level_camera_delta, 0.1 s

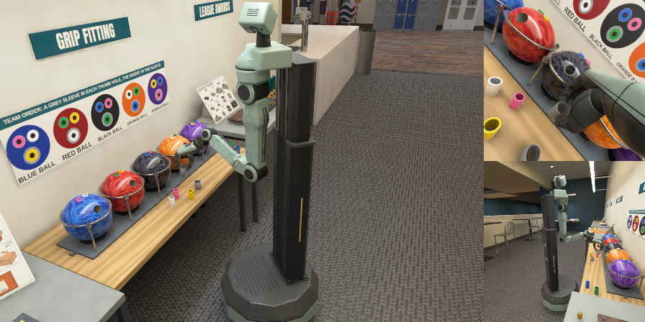R -367 964 1739, -18 98 9, -97 -19 14, 30, tips 19 32 148, 30 81 150, 8 81 150, -13 52 67. Base. Camera 1100, -2 48 88, 100 4 0

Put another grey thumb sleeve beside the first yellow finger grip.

R473482456501502506486t500512497i499494499m500494498r500500500 B500500500
